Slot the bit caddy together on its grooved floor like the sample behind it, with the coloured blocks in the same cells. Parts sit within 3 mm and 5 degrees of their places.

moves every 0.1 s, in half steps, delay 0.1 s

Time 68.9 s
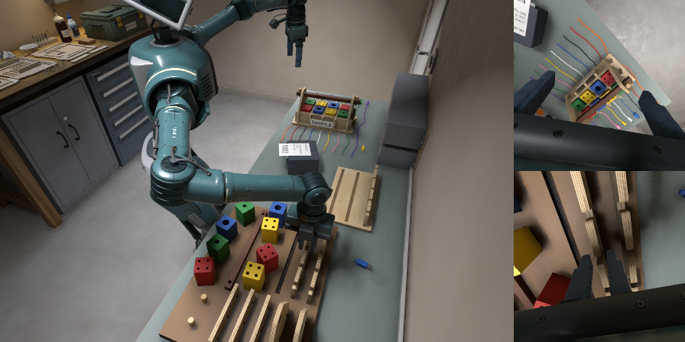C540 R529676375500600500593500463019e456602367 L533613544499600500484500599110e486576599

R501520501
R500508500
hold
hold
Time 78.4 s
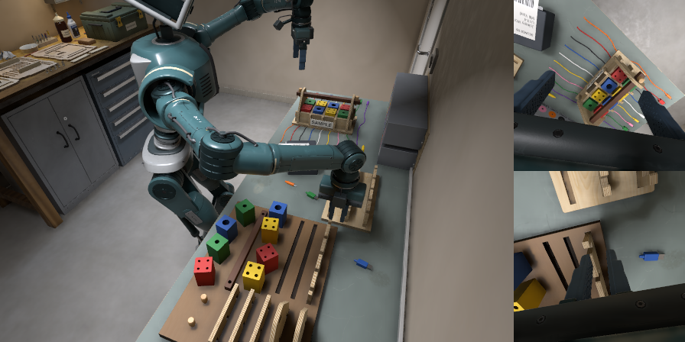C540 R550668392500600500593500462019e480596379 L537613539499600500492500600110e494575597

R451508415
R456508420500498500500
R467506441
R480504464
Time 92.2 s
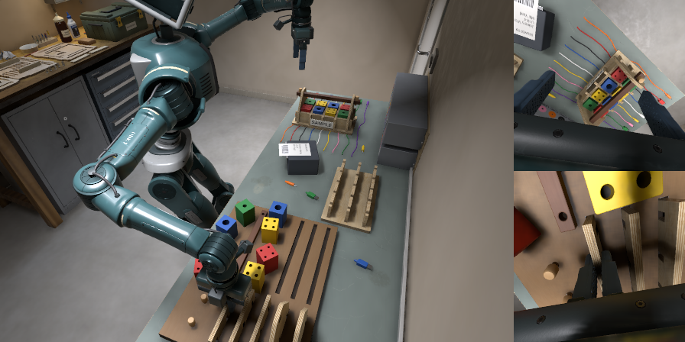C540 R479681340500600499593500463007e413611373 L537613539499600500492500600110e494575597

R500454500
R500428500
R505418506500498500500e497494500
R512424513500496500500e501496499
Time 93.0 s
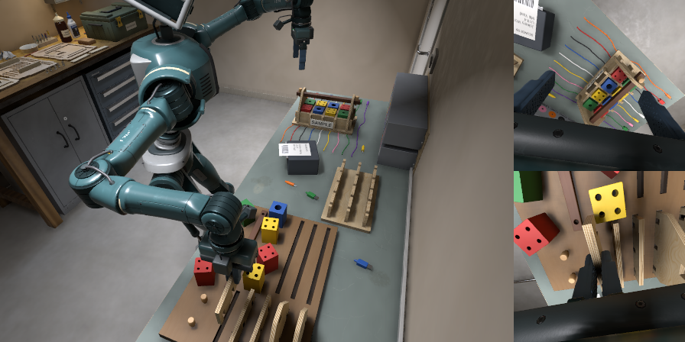C540 R485658347502600499596498473007e414609373 L537613539499600500492500600110e494575597

R575500584500466494500
R575502584500466494500
R576502585502466493500
R575504586502466493500
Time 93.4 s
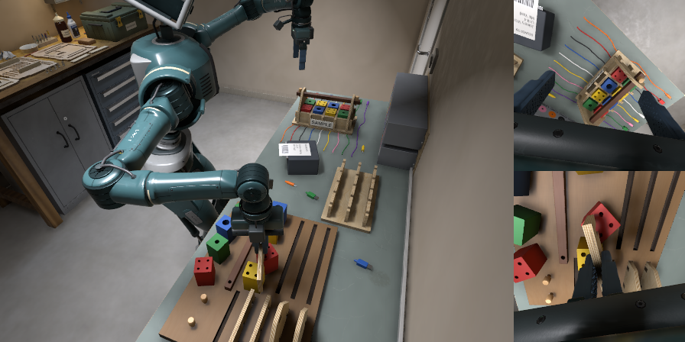C540 R501657364505600499600495497007e423606370 L537613539499600500492500600110e494575597

R573504585502466493500
R573502585502466493500
R573502585503466494500
R573502585502466496500
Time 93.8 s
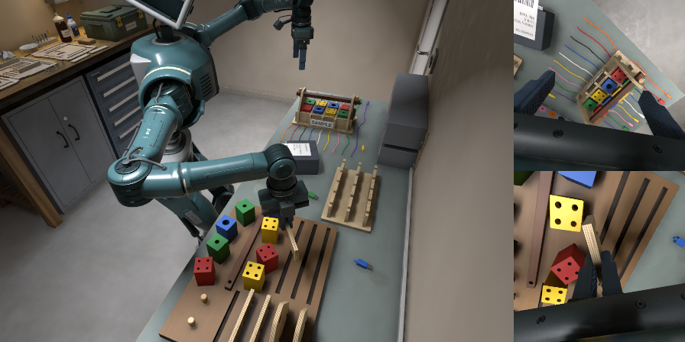C540 R518658383510599502597490522007e438602368 L537613539499600500492500600110e494575597

R573502585503466494500
R575502586503466494500
R573502585503466494500
R573502585503466494500e588480530
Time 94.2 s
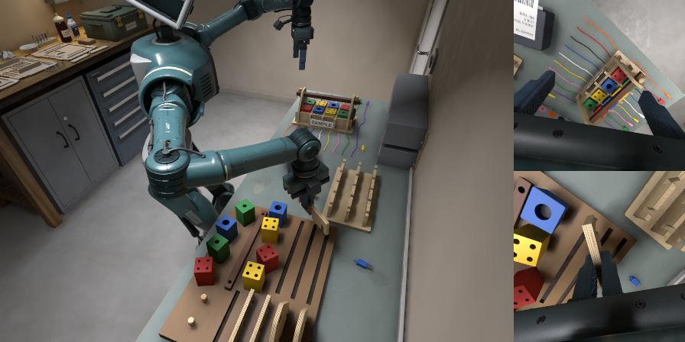C540 R534658401512599507588486546007e457599370 L537613539499600500492500600110e494575597

R573504585503466494500e588478536
R573500585505466493500e585484541
R570502585506466495500e582492547
R572502586504466496500
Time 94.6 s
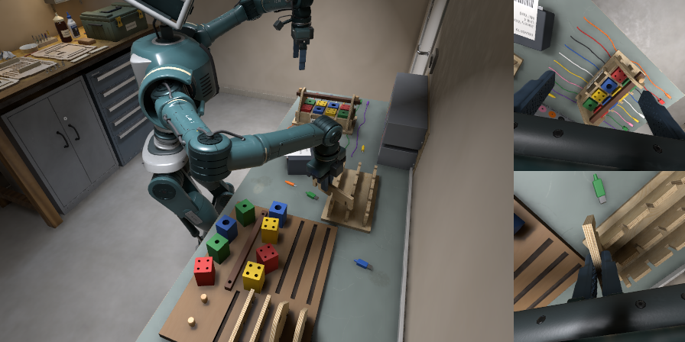C540 R550659420513598512572482567007e477595377 L537613539499600500492500600110e494575597

R573502588504466496500
R572502586504468496500
R569508581504468496500
R562516573504470496500
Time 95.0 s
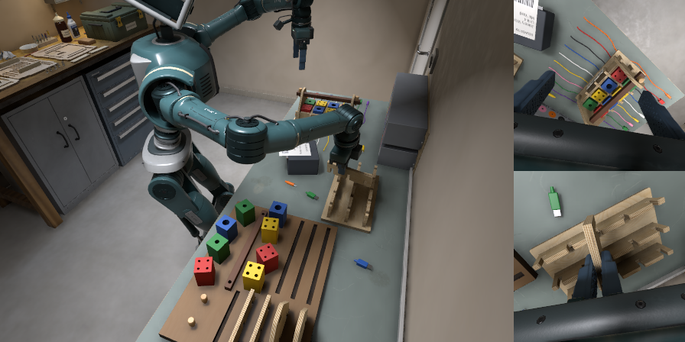C540 R566660439512598519553478582007e495595391 L537613539499600500492500600110e494575597

R546524556504478496500
R526528531503488497500
R510522510
hold
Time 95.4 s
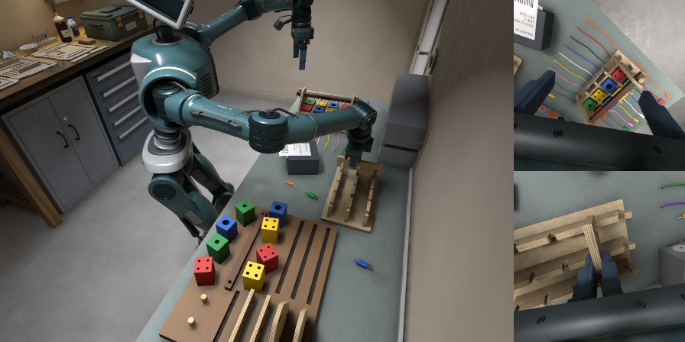C540 R576664451510597523538475589007e505599403 L537613539499600500492500600110e494575597

hold
hold
R501506499
R501514499
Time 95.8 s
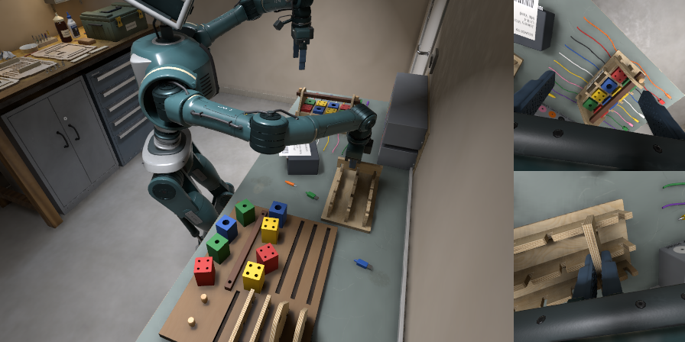C540 R576666451510597523537474589007e505599403 L537613539499600500492500600110e494575597

R500516500
R499516499
R499518499
R500520500
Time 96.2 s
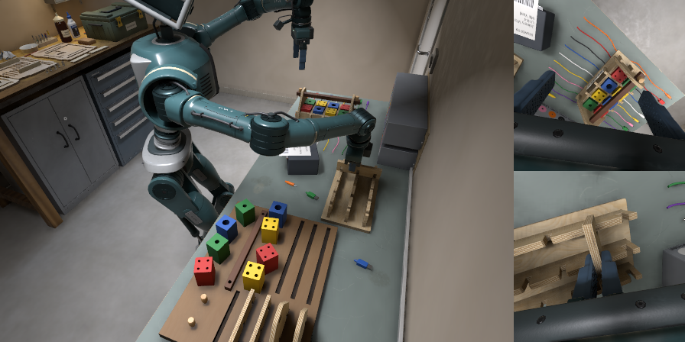C540 R576669451511597523537474589007e505601403 L537613539499600500492500600110e494575597

R500524500496500501500
R499524501494500503500
R499522499486500505500
R499520499478500509500
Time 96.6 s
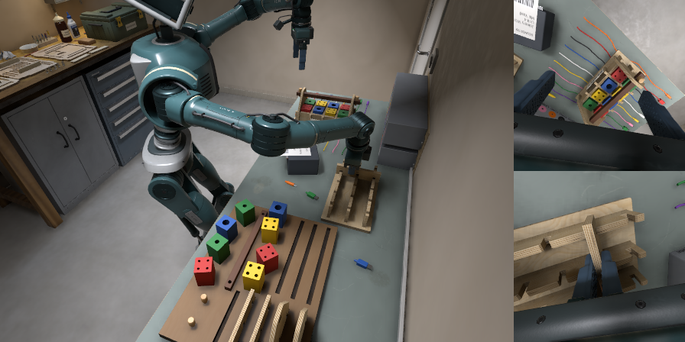C540 R576673451510597522537476590007e506602404 L537613539499600500492500600110e494575597

R500516500477500510500
R500514500480500508500
R497516500486500505500
R497514500490500504500
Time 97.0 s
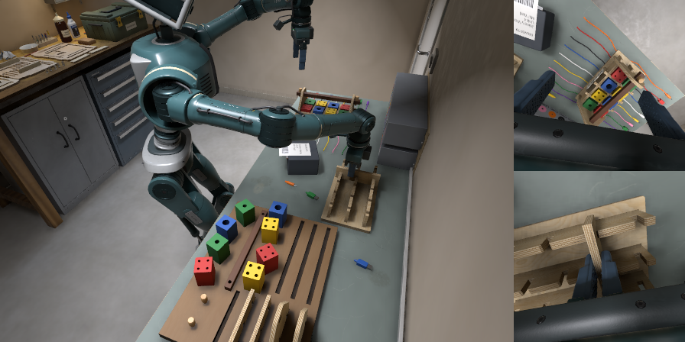C540 R576676451504600505538494592007e510602412 L537613539499600500492500600110e494575597

hold
R500506500
hold
hold
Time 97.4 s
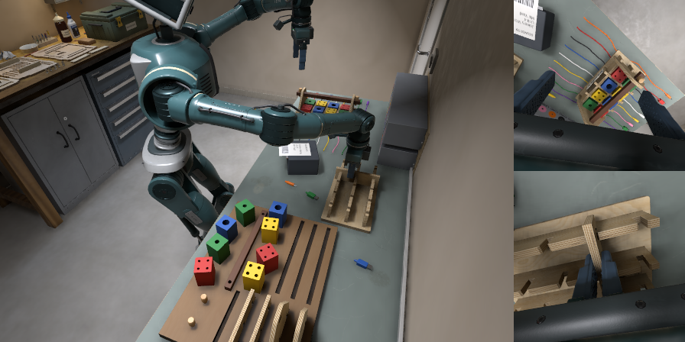C540 R576677451503600502538497592007e511602414 L537613539499600500492500600110e494575597

R500514500497500503500
R500524500494500503500
R500526500
R500520500499500501500
